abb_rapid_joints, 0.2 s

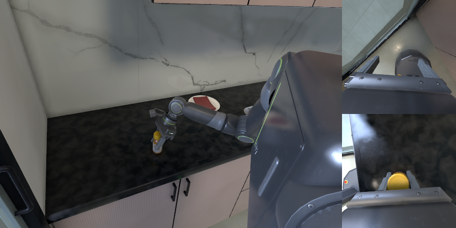R joints 3 30 97 45 -79 -37, 477 -339 867, 32 28 -91, 66 -75 0, 41. L joints 5 1 85 1 -90 1, 424 234 754, 0 0 -100, 0 -100 0, 110. Torso joints 828. Camera 227 294 1512, 24 -78 -57, -94 -34 8
T_ROB_R: MoveAbsJ [3.2,29.8,97.3,45.1,-79.1,-36.8], vmax, fine, tool0;
T_ROB_R: g_MoveTo 41.5;
T_ROB_L: MoveAbsJ [5.2,1.0,85.2,1.0,-90.3,1.2], vmax, fine, tool0;
T_ROB_L: g_MoveTo 110.0;
Set_torso [828.4];

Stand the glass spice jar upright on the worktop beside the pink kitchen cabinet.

T_ROB_R: MoveAbsJ [3.2,29.9,97.4,45.2,-79.2,-36.7], vmax, fine, tool0;
T_ROB_R: g_MoveTo 81.5;
